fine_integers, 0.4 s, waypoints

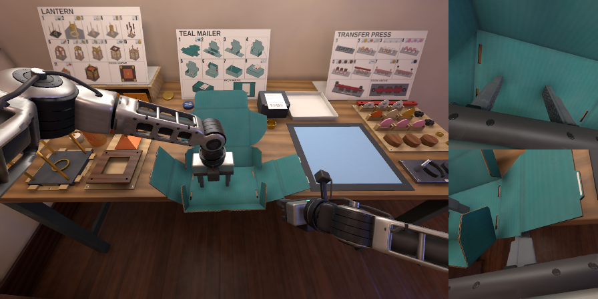R 370 -150 838, 57 35 -74, 27 -93 -24, 0. L 427 51 835, 0 0 -100, 10 -99 0, 69. Base. Head 3 48. Camera 116 4 1337, 67 3 -74, 5 -100 0
36971,-14998,83774,-26549,-2566,-9165,0,42688,5098,83482,31372,1599,78,6890,0,0,0,523,8374

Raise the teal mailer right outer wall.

37971,-11906,87756,-25505,-2578,-5779,36,42579,5205,81989,31381,1498,1,6928,7,-3,1,543,8366
